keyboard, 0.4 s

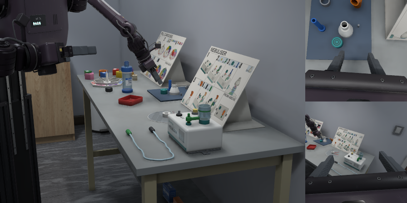R -195 156 1025, 71 7 70, 69 -26 -67, 110. L 23 419 1895, 49 86 11, 24 -1 -97, 56. Base. Camera 1312, 0 27 96, 100 1 0

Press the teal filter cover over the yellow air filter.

L> d14 f26 w62 q3
